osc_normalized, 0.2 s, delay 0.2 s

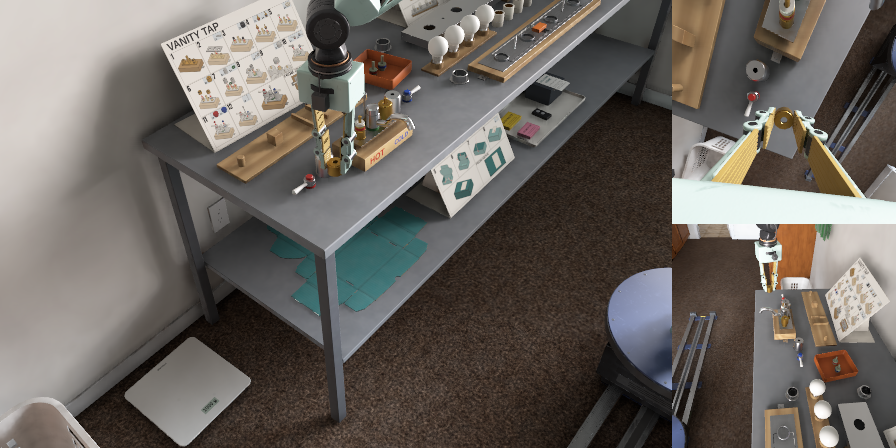R 779 659 920, 1 0 -100, -96 -26 -1, 36. Base. Camera -37 1519 1842, 50 -52 -69, -75 -66 -5

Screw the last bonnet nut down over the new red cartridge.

[0.074, -0.185, 0.166, 0.001, 0.001, 0.109, 0.68, 0.000, 0.000, 0.000]
